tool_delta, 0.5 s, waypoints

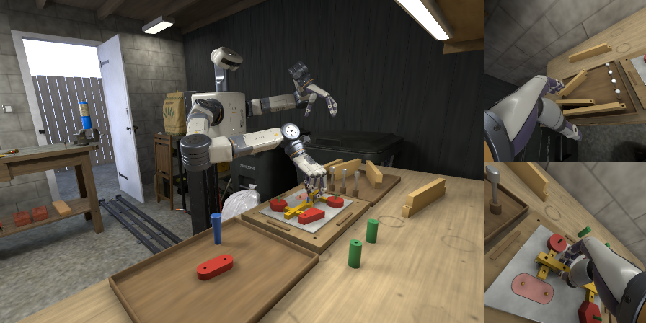R 237 318 774, 0 100 0, 69 0 -73, 11, tips 15 33 124, 24 58 126, 6 59 125, -10 42 56, -22 42 51. L 351 69 1111, 0 100 0, -90 0 44, 96, tips 15 12 123, 21 -106 124, 4 -106 125, -13 -107 122, -28 -104 102. Base. Camera 384, -1 24 97, 100 4 0

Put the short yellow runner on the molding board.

R499501504500500500489t502521492i498488496m500490495r500501500l501498501 L500500500 B500500500
